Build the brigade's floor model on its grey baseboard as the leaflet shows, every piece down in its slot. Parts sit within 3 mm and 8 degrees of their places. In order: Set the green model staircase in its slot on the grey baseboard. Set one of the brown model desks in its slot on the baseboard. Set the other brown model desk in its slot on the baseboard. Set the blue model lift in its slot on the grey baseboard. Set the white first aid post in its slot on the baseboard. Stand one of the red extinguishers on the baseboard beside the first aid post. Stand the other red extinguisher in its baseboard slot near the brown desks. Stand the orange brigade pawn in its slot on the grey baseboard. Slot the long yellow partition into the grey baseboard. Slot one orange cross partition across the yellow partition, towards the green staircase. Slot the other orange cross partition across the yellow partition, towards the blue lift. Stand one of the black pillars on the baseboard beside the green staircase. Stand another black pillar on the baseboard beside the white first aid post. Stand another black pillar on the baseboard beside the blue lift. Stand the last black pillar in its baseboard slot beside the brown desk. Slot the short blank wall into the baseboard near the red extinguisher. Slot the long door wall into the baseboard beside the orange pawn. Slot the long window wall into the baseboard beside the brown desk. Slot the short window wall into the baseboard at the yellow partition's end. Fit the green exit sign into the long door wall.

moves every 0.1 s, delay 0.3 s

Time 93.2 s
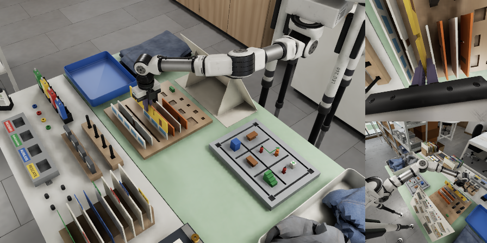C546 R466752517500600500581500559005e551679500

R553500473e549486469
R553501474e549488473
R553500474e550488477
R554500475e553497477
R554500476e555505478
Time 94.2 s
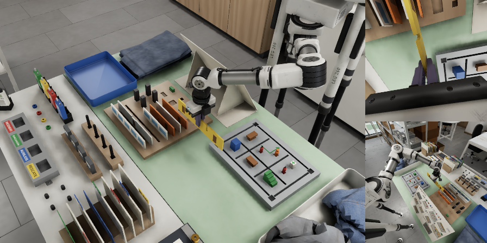C546 R521749491500600500582500558005e602667471

R554500478e558509501
R554501478e556502507
R554502478500501499500e555497512
R554505478e553501514
R552511480e550503516
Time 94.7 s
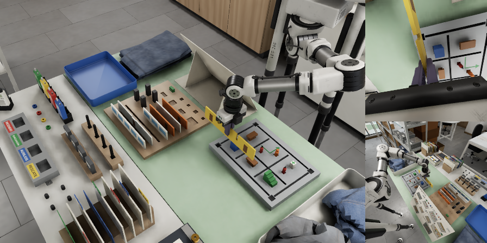C546 R549749479499600500582500558005e633668469

R547518482e542507515
R534525487e529510510
R521529492e514515503
R509526496e505512499
R503520498
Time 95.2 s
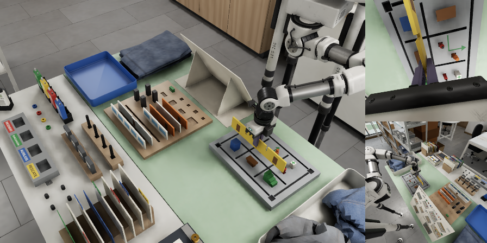C546 R575754469500600501582500557005e659669476

R500510499
hold
hold
hold
R501506500
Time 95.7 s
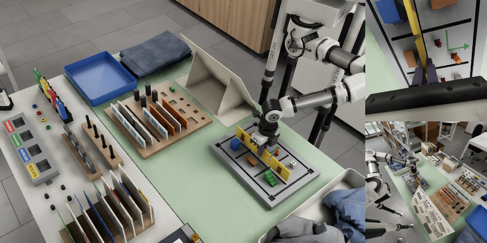C546 R578765468500600501582500557005e662675476

R501512500499501499500
R501513500
R500508501499500499500
R500504501
R499502503
R499503502501500501500
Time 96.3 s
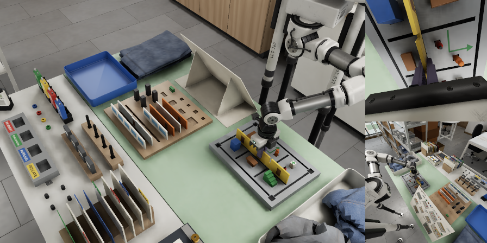C546 R578769468501600500583499556005e662677475

R500505500
R500505500501500501500
R500504499
R500503499
hold
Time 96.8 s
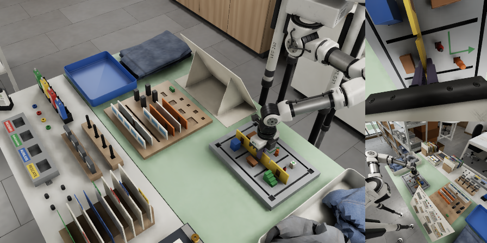C546 R578771468500600500582500557005e662679475

R501501500500500500500
hold
hold
R500501500500500500511
hold
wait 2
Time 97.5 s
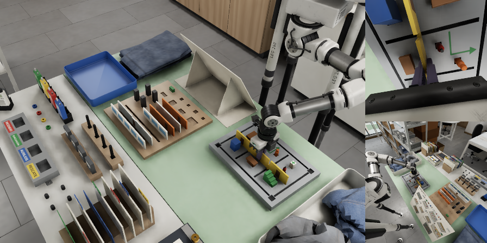C546 R578771468499600501582500557005e662680475

hold
hold
R500490500e501491502
R500478500e502484504
R497465503e501479505
